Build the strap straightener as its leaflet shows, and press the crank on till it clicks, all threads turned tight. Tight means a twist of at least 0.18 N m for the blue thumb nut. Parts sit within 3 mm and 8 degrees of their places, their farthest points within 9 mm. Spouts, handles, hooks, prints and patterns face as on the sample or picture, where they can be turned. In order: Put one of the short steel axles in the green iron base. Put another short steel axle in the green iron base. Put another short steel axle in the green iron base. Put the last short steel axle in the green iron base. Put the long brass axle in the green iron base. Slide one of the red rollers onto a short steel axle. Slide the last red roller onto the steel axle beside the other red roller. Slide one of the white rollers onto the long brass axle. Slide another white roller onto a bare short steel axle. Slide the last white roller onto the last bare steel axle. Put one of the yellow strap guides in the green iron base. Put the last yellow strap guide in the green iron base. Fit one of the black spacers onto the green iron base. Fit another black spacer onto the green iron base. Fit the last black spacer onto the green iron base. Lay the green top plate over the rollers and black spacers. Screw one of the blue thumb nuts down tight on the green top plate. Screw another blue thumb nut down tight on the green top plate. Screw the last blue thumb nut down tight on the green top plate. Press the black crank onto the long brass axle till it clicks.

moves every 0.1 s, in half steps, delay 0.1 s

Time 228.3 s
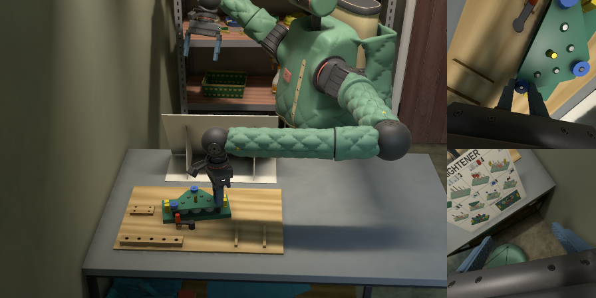C531 R474700741482590461408499540110e456646885 L491763606500600500479500598025e618706602

L500496503500618500500e492504499
L500496503500616500500
L500496503500618500500e487500500
L501496504500616500500
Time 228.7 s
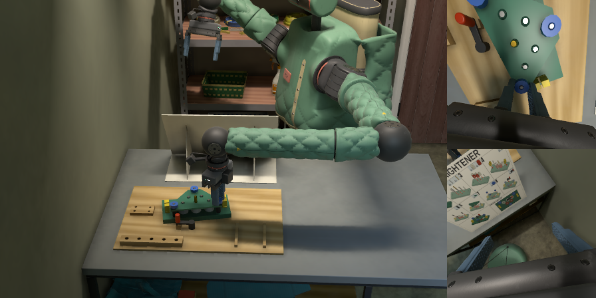C531 R474700741482590461408499540110e456646885 L491763606500600500558500582025e618707602

L501496504502616499500
L501496504502616499500e489506498
L501496504500616500500
L501496504500618500500e487500500
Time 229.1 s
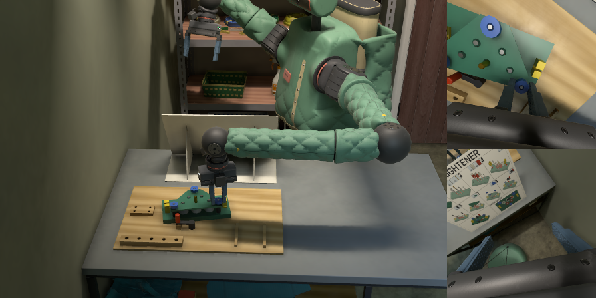C531 R474700741482590461408499540110e456646886 L491763606500600500600500502025e618708602

L501496504500616500500
L501496504500618500500e487500500
L501496504500618500500
L502496503500606500500
